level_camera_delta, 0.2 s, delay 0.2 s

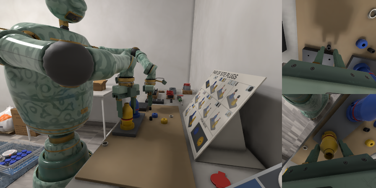R -62 210 569, -1 100 0, 70 1 71, 61. L 57 250 839, 0 100 0, -19 0 -98, 30. Camera 303, 0 22 98, 100 1 0

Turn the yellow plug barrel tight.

R500499501501390500500 L500500500
